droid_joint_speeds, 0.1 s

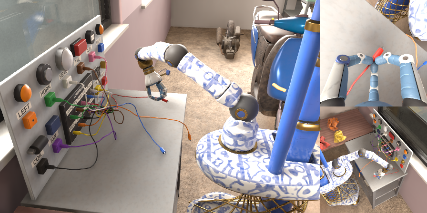R joints 18 57 -39 66 23 98 -140, 421 -283 30, -44 29 -85, 14 96 26, 4, tips 0 -11 132, 11 6 129, -5 5 132. Torso joints 420. Base. Camera 264 972 742, 11 -85 -51, -99 -13 1

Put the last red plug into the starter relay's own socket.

[-0.01, -0.06, 0.00, -0.01, -0.03, 0.06, 0.01, 1.00, 0.000, 0.000, 0.000, -0.013, -0.004, -0.003, 0.011, -0.009, -0.009, 0.000, 0.000, 0.000, 0.00]
